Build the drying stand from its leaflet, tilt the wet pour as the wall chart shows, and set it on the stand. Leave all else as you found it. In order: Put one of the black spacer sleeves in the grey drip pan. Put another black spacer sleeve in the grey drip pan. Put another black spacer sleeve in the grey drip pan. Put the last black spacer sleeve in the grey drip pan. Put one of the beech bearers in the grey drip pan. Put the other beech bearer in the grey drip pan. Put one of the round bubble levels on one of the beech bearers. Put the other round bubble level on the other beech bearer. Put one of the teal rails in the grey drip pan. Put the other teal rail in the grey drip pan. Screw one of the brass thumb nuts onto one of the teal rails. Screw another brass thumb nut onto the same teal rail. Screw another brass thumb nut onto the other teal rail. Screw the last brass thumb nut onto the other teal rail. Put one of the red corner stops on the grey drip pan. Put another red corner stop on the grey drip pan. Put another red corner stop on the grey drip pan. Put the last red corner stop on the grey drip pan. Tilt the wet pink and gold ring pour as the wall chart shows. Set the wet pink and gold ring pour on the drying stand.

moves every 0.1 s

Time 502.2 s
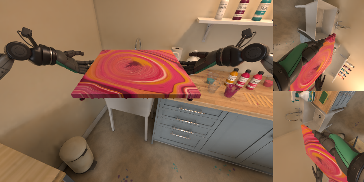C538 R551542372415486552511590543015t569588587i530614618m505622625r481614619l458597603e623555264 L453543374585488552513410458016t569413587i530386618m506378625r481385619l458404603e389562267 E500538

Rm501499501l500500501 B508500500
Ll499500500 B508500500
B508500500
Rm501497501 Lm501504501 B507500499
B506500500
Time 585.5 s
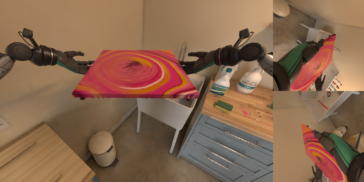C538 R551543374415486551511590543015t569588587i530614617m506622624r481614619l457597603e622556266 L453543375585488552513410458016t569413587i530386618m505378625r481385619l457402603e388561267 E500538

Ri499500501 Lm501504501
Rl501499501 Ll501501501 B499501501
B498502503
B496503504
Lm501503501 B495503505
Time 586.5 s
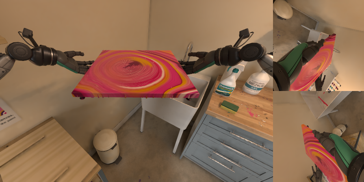C538 R551543374415486551511590543016t569588587i530615618m505622625r481614619l458597603e622556266 L453543375585488552513410458016t569413587i530386618m506378625r481385619l458402603e388561267 E500538

Ll501501500 B491506510
Rm500497500 B491506510
Lm501502501 B492505509
Ri500500499 Ll500501500 B492505509
Rl500500501 B493504508
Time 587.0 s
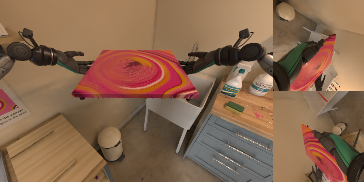C538 R551543374415486551511590543015t569588587i530614618m505621625r481614619l458597603e622556266 L453543375585488552513410458016t569413587i530386618m506378625r481385619l458403603e388561268 E500538

B494504506
Rm501499501 Lm500503502 B495503505
Ri500500501 B497502504
Rl501498500 B498501502
hold
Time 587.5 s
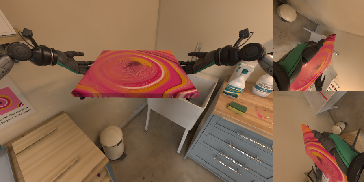C538 R551543374415486551511590543016t569588587i530614618m505622625r481614619l458598603e622556266 L453543375584488552513410458016t569413587i530386618m505377625r481385619l458403603e388561267 E500538

Ll499501501 B499501501
Lm501504501 B498502503
Lm501504501 B496503505
Rm501497501 Lm501504501 B495503506
Ll501501500 B494504506
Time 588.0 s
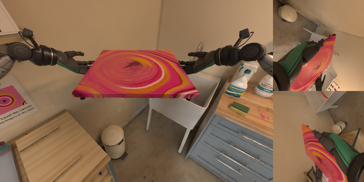C538 R551543374415486551511590543015t569588587i530614618m506622625r481614619l458597603e622556266 L453543375585488552513410458016t569413587i530386618m505379625r481385619l457403603e388561267 E500538

B493505507
Rl500499501 B492505509
B492505510
Rl500498501 Lm501502501 B491505510
Rm500498501l500498501 B491506509
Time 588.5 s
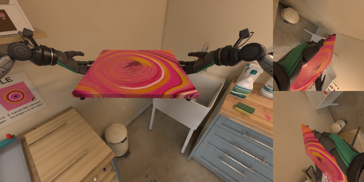C538 R551543374415486551511590543015t569588587i530614618m506622625r481614619l458597603e622556265 L453543375585488552513410458016t569413587i530386618m506378625r481385619l458403603e388561267 E500538

Ll500500501 B491506509
Ri499500499 B492505509
B492504509
B493504508
Ll501501500 B494504506
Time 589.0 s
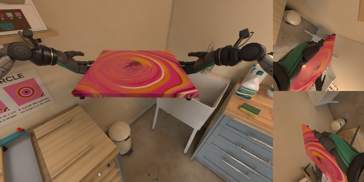C538 R551543374415486551511590543015t569588587i529614617m505622625r481614619l457597603e622556266 L453543375585488552513410458016t569413587i530386618m506378625r481385619l457402603e388561267 E500538

Ri500500501 B496503505
Rm501498501 B497502504
Ll500501500 B498502502
hold
Lm500504502 B499501501
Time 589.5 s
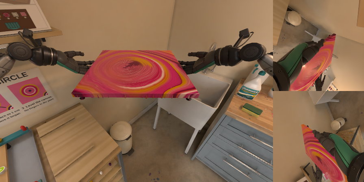C538 R551543374415486551511590543015t569588587i530614618m506622625r481614619l457597603e622556266 L453543375585488552513410458016t569413587i530386618m506378625r481385619l458403603e388561267 E500538

Ri501500500 B498501503
B496502505
Rl501499500 B495503506
B493504507
B493505508
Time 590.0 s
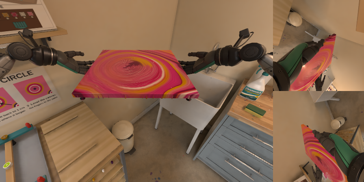C538 R551543374415486551511590542015t569588587i530614618m506622625r481614619l458597603e622556266 L453543375584488552513410458016t569413587i530386618m505378625r481385619l458403603e388561267 E500538

B492505509
Ri499500500 Ll500501501 B492505509
B491506509
B491506509
Lm501504501 B491506510
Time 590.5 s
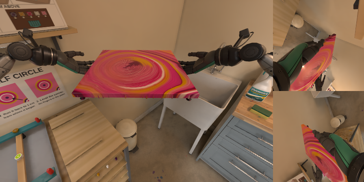C538 R551543374415486551511590542015t569588587i530615618m506622625r481614619l458597603e622556266 L453543375585488552513410458016t569413587i530386618m505378625r481385619l457403603e388561267 E500538

Ll500501500 B492505509
Rl500500501 B492505508
Lm500503501 B493504507
B494504507
Rm500498500 Lm500503501 B496503505
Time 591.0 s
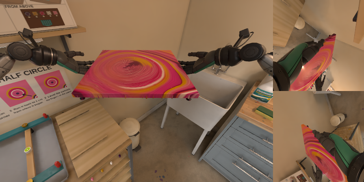C538 R551543374415486551511590543015t569588587i530614618m506622625r481614619l458599603e622556266 L453543375585488552513410458016t569413587i530386618m505378625r481385619l457403603e388561267 E500538

Rl500498500 Lm501503501 B497502503
hold
Rl500498500 B499501502
B497502503
Rm500498501 Lm501502501 B495503506
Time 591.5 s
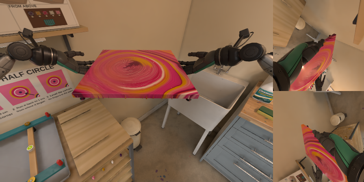C538 R551543374415486551511590542015t569588587i530615618m505622624r481614619l457597603e622556265 L453544375585488552513410458016t569413587i530386618m505378625r481385619l457403603e388561267 E500538

Rl500499501 B494504507
B494504507
B495503504
Rm501498501l501498501 Lm501503502 B498501502
B500501502
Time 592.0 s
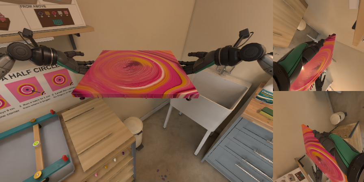C538 R551543374415486551511590543015t569588587i530615618m505622625r481614619l457597603e622556266 L453543375585488552513410458016t569413587i530386618m506377625r481385619l457403603e389561268 E500538

B500502504
B499504505
Rm501498502 B498506507
Lm501504501 B498508509
Ri500499500 Ll501500501 B498509511
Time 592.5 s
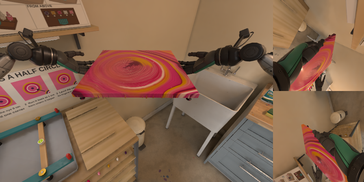C538 R551543374415486551511590543016t569588587i530614618m506622625r481614619l458597603e623556265 L453543375585488552513410458016t569413587i530386618m506378625r481385619l457403603e389561268 E500538

Rl501499500 B498509512
B498509513
Ri500501500m501498500 B498510513
Lm500503501l500502500 B498510513
Rl500500501 B498510513
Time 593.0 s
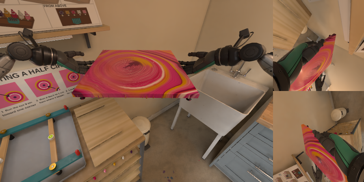C538 R551543374415486551511590542016t569588587i530615618m506622625r481614619l458597603e622556265 L453543375585488552513410458016t569413587i530386618m506378625r481385619l458403603e388561267 E500538

Rm500498501 B498510513
Ri500499500 B498509511
B498507510
B499506508
B499505506
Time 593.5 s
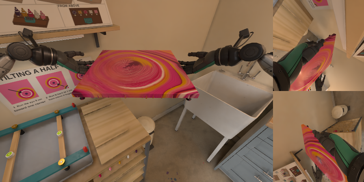C538 R551543374415486551511590543015t569588587i530614618m506622625r481614619l458598603e622556266 L453543375585488552513410458016t569413587i530386618m505378625r481385619l458403603e388561267 E500538

Rm500498500l500498500 B499503504
hold
Lm500503502 B500501501
B500502502
B499504505
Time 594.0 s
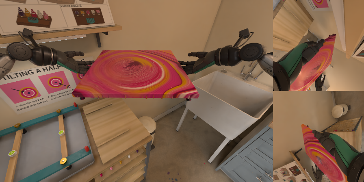C538 R551543374415486551511590543015t569588587i530614618m505622624r481614619l457597603e622556265 L453543375585488552513410458016t569413587i530386618m505378625r481385619l458403603e388561267 E500538

B499506507
Lm501503501 B499507509
Rm501498501 B498508510
B498509512
Ri500500501 B498510512
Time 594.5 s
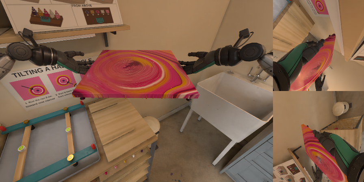C538 R551543374415486551511590543015t569588587i530614618m506622625r481614619l457597603e623556265 L453543375584488552513410458016t569413587i530386618m505378625r481385619l458403603e389561268 E500538

B498510513
B497510513
B498510513
Rm500498502 B498510512
Rl500500501 B498509512
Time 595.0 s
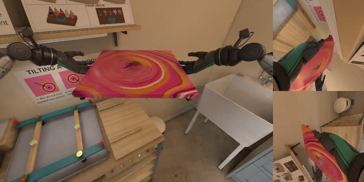C538 R551543374415486551511590543016t569588587i530615618m506622625r481614619l457597603e622556266 L453543375585488552513410458016t569413587i530386618m505378625r481385619l458403603e388561267 E500538

B498507511
Ri499500499 Ll500500501 B499506509
Ri500500499l501498501 B499505506
B499504504
Rm501497500 Lm501504501
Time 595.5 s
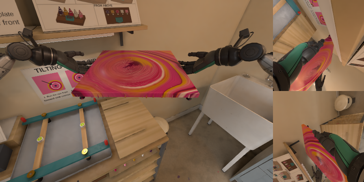C538 R551543374415486551511590543016t569588587i530614618m505622625r481614619l458598603e622556265 L453543375585488552513410458016t569413587i530386618m505378625r481385619l457402603e388561267 E500538

Ll500502500 B500501502
B500502503
B499503504
B499505506
Rl500498500 B498506508
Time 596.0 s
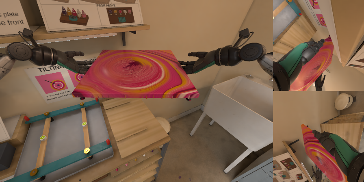C538 R551543374415486551511590543015t569588587i530614618m506621625r481614619l458597603e622556265 L453543375585488552513410458016t569413587i530386618m506379625r481385619l457403603e388561267 E500538

Rm500499501 Lm501502502 B498508510
Ll501501501 B498509511
Rl500499500 B498510512
B498510513
Ll500501500 B498510514
